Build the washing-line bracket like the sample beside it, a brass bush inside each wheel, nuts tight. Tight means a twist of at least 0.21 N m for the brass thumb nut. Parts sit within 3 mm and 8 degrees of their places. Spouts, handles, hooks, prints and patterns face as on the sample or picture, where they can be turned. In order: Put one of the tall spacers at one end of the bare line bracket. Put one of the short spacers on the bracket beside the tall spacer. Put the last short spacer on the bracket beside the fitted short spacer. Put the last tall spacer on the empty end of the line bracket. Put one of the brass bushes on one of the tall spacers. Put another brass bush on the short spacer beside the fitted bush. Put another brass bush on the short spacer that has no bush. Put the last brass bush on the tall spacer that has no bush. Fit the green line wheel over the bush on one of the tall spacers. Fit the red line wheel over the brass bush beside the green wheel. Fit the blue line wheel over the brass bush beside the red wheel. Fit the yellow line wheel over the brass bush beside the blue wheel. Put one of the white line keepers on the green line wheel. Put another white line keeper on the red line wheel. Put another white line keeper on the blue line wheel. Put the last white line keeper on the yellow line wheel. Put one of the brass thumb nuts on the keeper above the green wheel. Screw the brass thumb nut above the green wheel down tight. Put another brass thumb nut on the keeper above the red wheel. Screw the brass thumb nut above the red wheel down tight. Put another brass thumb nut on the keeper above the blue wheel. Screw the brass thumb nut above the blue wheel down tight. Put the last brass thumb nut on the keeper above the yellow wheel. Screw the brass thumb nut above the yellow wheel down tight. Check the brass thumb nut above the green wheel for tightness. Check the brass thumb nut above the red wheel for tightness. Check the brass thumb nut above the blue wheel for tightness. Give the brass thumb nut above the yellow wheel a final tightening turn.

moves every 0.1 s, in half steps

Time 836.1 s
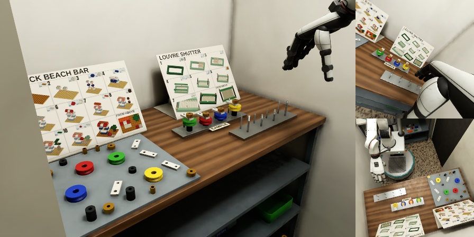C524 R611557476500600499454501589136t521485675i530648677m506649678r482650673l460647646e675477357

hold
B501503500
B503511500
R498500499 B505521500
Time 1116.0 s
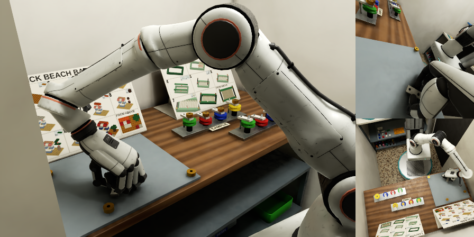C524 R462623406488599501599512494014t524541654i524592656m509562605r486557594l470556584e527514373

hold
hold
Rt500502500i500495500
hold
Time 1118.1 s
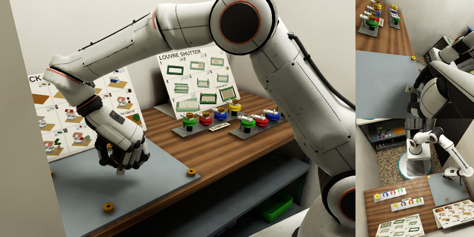C524 R468606410487599500599513497006t524546655i526584657m509564589r486559580l469559572e536507372

R576454561501490498500r500502499
R583470566501490498500
R588482568501490498500
R588490568502490496500
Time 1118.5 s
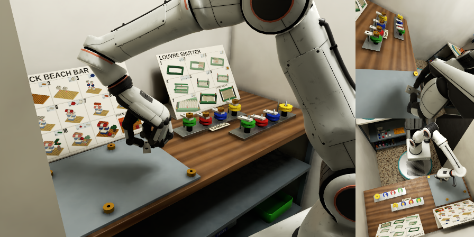C524 R485599424487599499599513505006t524546655i526584657m509564589r486561579l469559572e548499373

R587496570502488496500
R587498570501488498500
R586498568503490499500
R586498568503490497500
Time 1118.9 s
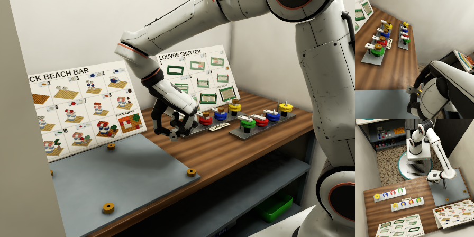C524 R503599439487599498598513514006t524546655i526584657m509564589r486561579l469559572e558495374

R589500571503490497500
R589500571501490498500
R588498568501490498500
R586498568503490497500
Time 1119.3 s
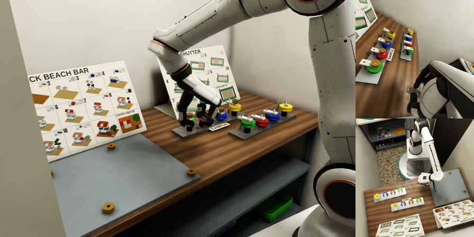C524 R522599455487599496597513521006t524546655i526584657m509564589r486561579l469559572e566493375

R585498570503490497500
R588500568503488499500
R588500568503488499500
R586498568503490497500
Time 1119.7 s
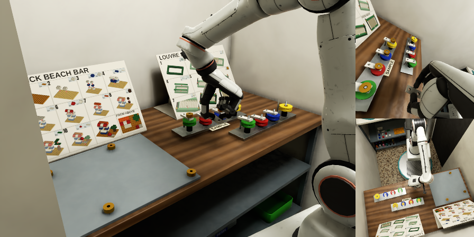C524 R541599470488599495595513530006t524546655i526584657m509564589r486561579l469559572e571493377

R585498570503490497500
R587498570503490499500
R585500570503490499500
R587500570503490497500
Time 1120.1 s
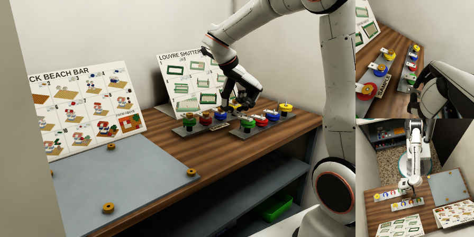C524 R559599485488599494592513537006t524546655i526584657m509564589r486561579l469559572e575494382

R586498568503490497500
R586498568503490497500
R584498569503490499500
R585500570503490499500
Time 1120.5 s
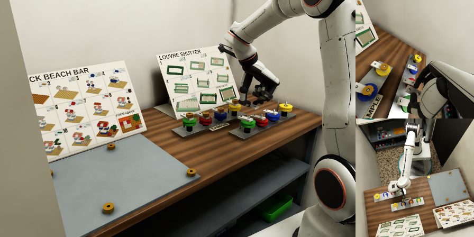C524 R578599500489599493589513545006t524546655i526584657m509564589r486561579l469559572e579496390

R586500568503490497500
R586498568503488497500
R585498570503488499500
R585498570504490500500
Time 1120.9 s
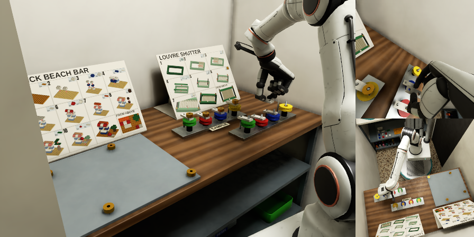C524 R596599515490599492584513552006t524546655i526584657m509564589r486561579l469559572e584501399

R585500570504492500500
R581500565503494499500
R577504559503496499500
R560512548
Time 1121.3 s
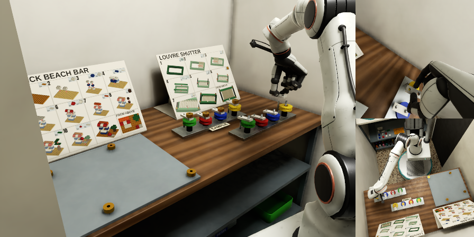C524 R614599530490599492581513557006t524546655i526584657m509564589r486561579l469559572e590510411

R537520529
R516518513
R505508504
hold
